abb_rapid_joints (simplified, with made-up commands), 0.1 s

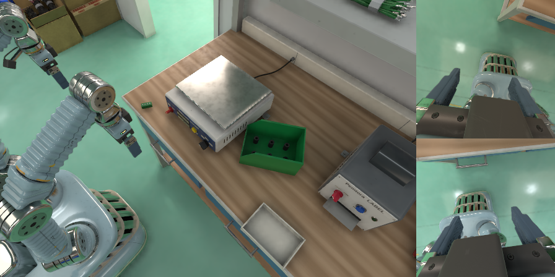R joints -65 17 -58 64 -6 110 6, 424 -203 186, 0 0 -100, 0 -100 0, 94. L joints -24 11 1 64 -20 112 18, 425 203 185, 0 0 -100, 0 -100 0, 94. Torso joints 244. Camera 343 -639 806, 36 36 -86, 67 -74 -3
T_ROB_R: MoveAbsJ [-64.7,16.7,-58.0,63.7,-6.1,109.9,5.6], v10, fine, tool0;
T_ROB_R: g_MoveTo 94.0;
T_ROB_L: MoveAbsJ [-23.6,11.0,0.7,64.1,-19.9,112.3,17.9], v10, fine, tool0;
T_ROB_L: g_MoveTo 94.0;
Set_torso [244.1];

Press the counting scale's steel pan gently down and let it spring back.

T_ROB_R: MoveAbsJ [-64.6,16.8,-58.0,63.3,-6.0,110.1,5.5], v20, fine, tool0;
T_ROB_L: MoveAbsJ [-23.7,11.1,0.7,63.6,-19.9,112.6,17.9], v20, fine, tool0;
